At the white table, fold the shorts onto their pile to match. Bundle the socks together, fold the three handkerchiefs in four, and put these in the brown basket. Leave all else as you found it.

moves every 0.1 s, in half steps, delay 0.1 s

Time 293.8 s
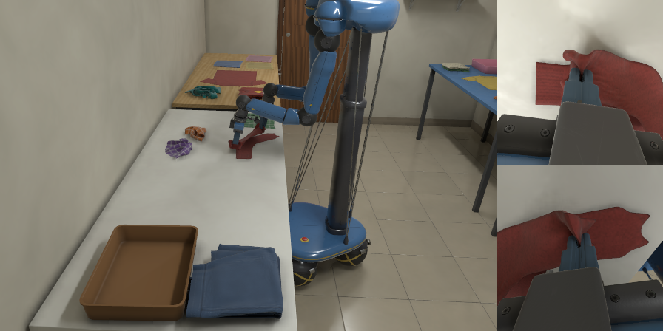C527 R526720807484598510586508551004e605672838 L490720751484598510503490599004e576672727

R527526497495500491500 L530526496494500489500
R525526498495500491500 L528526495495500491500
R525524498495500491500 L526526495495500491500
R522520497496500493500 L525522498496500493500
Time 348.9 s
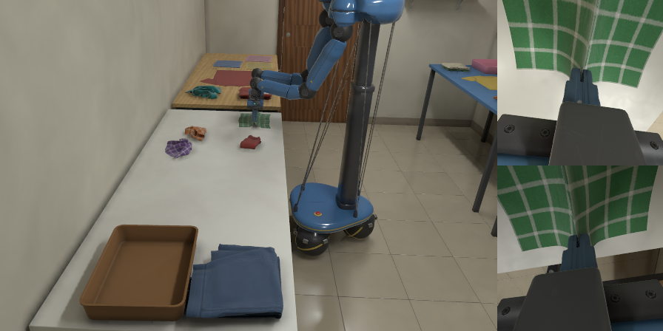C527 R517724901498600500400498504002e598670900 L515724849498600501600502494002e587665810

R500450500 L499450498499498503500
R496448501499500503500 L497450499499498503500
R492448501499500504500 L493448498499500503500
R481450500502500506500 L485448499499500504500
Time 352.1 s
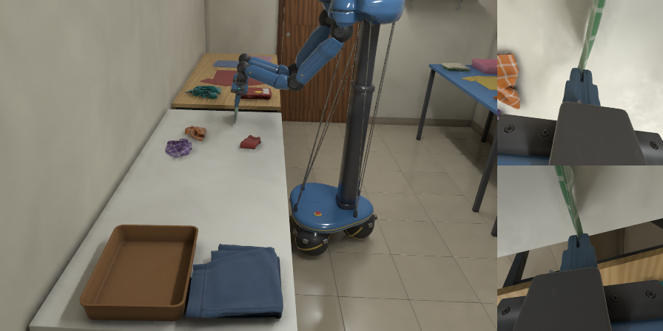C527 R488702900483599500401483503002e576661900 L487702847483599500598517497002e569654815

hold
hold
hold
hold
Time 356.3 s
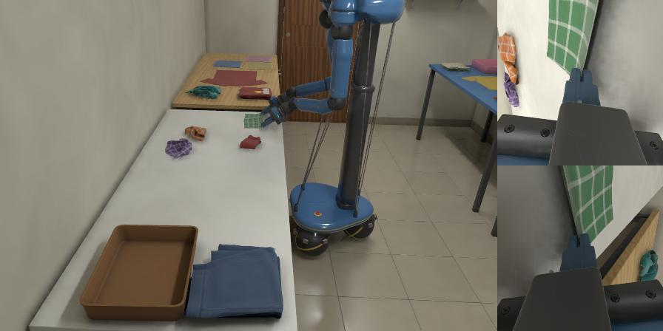C527 R528731898421562502438421501002e649668902 L526731846421562502562579498002e624672788

R498498501500500500510 L498496501500500500510
R498496501 L497494499
R498494501 L497494499
R496494501500500500509 L496496501500500500516
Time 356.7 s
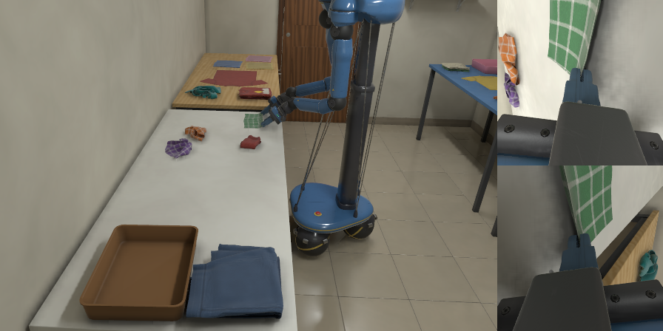C527 R527731899421562502438421501008e649668902 L526731846422562502562578498002e624672788

R496494499 L496494501
R496496499 L496496501
R500498500 L498498501
R504498501 L504498501
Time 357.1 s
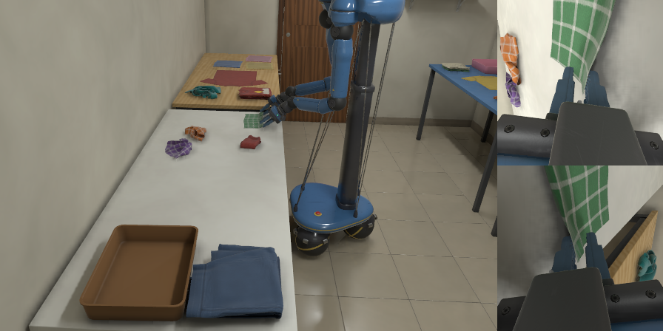C527 R526730899421562502438421501017e648668902 L525730846422562502562578498018e623672788

R515498499 L516498499
R525496500500500500504 L525496498501500502504
R532494500 L529494499
R531490498500500500507 L532490500500500500506
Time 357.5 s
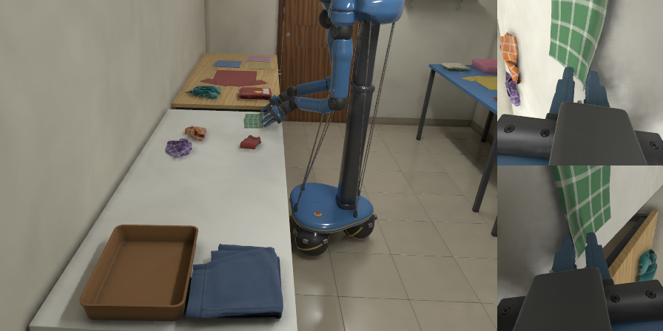C527 R529729899422562502438422501017e651667902 L528729846421562503562579498018e625672786

R523480499 L525480500
R516470499 L516470499
R510464499 L510466499
R508464499500500500504 L506464500500500500504
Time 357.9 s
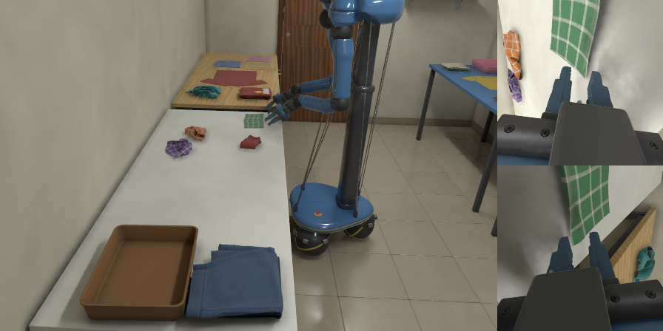C527 R535725898421562502438421501024e657665903 L534725846421562502562579498024e627672782

R504468501 L506468500
R504474501 L504472501
R503484501 L502484499
hold
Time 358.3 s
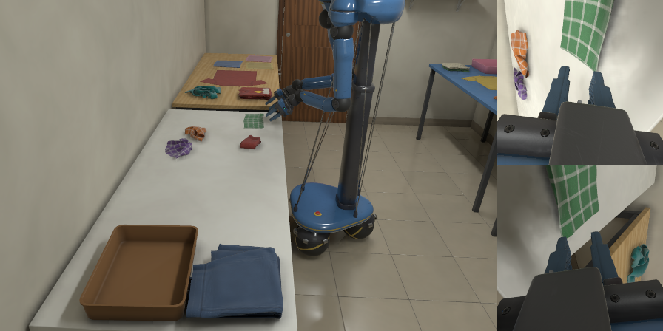C527 R536718898422562502438422501028e660664903 L535718846421562503562579499028e628671781

hold
hold
R496500495497508497500 L496496493501498497500
R491500492494516494500 L493494486502496495500
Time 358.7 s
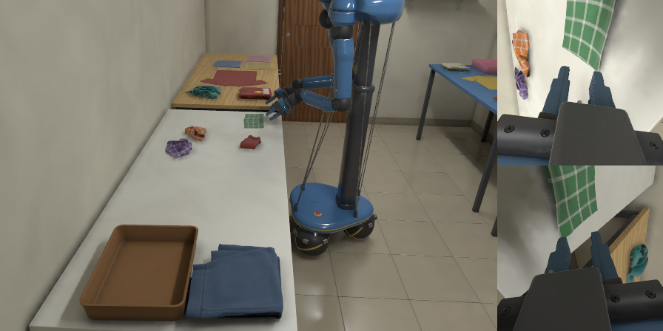C527 R536718898422562502438422502028e660664903 L535718846421562502562579499028e628671780

R489502493491518492500 L494494481504494492500
R491502492491518492500 L493494479504494492500
R490502491491518492500 L491494480504494494500
R490502489490518491503 L491494480504494494503
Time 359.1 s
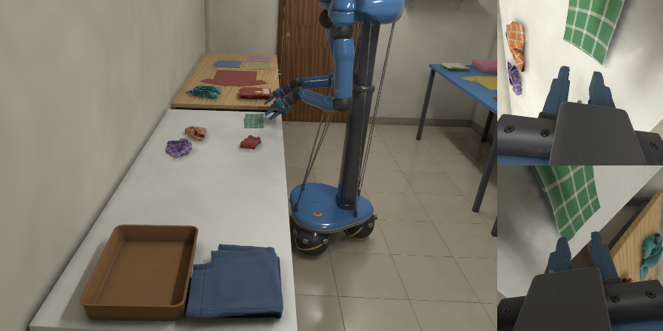C527 R534718896426567509435426516028e656666907 L533716842425566501566575504028e629671781

R490502489490520491500 L492494477504494492500
R490502489490520491500 L492494475504494492500
R488502489488522489500 L492494475504494492500
R488504489488522489500 L490492476504494492500
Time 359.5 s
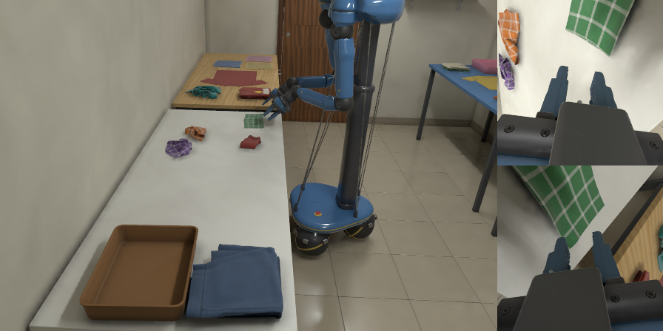C527 R532718894433573514433432532031e649668908 L531715837428570500570571509031e631671781

R489504487490524489500 L489492474503494490500
R488502485487524487500 L488492472505492490500
R487502486487526487500 L488490472505492490500
R487502486487526487503 L488490472505492490503
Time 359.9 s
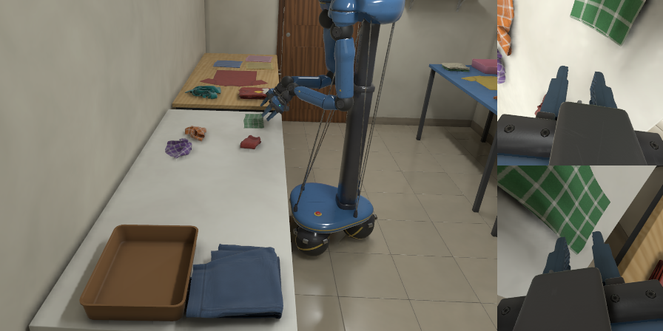C527 R529719891443580518436442550031e640670906 L529713831434575499574565515031e632671783

R486502484487526487500 L488490470505492490500
R486502484485526488504 L490492470505492490500
R488502483485528486500 L488490470505492490500
R488502483487528486500 L488490470505492490500
